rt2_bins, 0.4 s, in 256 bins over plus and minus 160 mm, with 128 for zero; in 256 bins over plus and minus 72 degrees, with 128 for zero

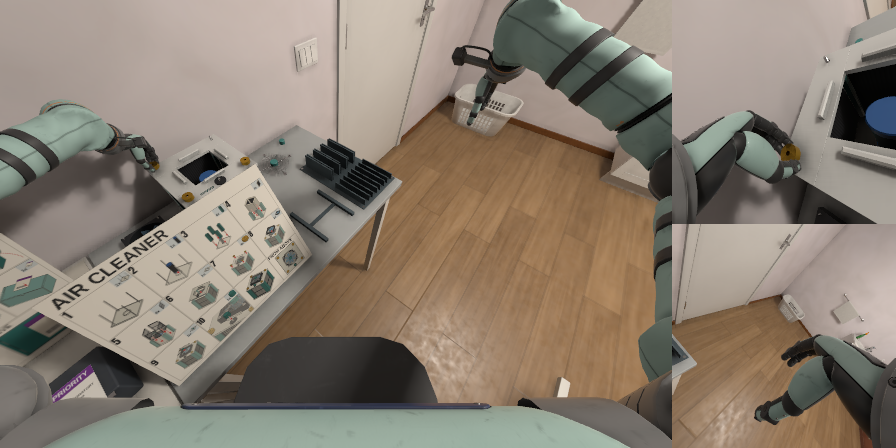R 620 -321 326, -3 0 -100, 84 -54 -3, 69, tips 12 -2 104, 18 80 105, 3 80 105. L 594 500 191, -1 0 -100, -96 -29 1, 17, tips 12 -25 104, 18 -56 106, 3 -53 105. Base. Head 0 52. Camera 103 2 619, 57 0 -82, 0 -100 0

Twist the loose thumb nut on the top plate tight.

0 128 128 128 128 128 128 38 128 128 128 128 128 128 128 128 128 129 129 128 128 128 58 249 128 129 129 128 127 128 128 127 128 128 128 128 128 128
